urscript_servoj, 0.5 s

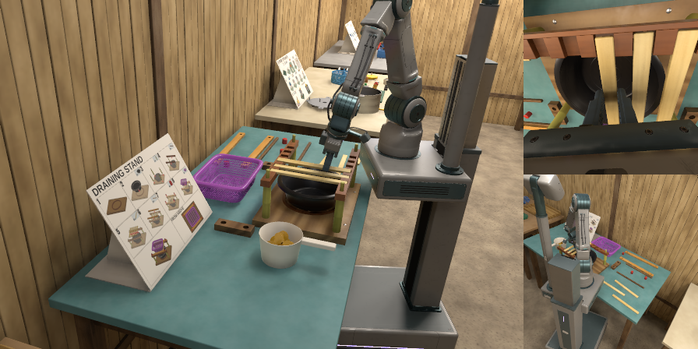R joints -28 17 17 134 -31 38 86, 342 193 177, 12 -22 -97, 28 94 -17, 19. Torso joints 532. Base. Camera 552 1534 771, 0 -90 -43, -100 -2 4
servoj([-0.4832, 0.2912, 0.3038, 2.3338, -0.5431, 0.6701, 1.5061])
rq_move(212)
set_torso([0.532])
set_base([0.000, 0.000, 0.0000])

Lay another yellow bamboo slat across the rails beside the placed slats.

servoj([-0.4245, 0.2310, 0.2903, 2.4449, -0.5431, 0.4283, 1.4863])
rq_move(255)
set_base([0.000, 0.000, -0.0004])
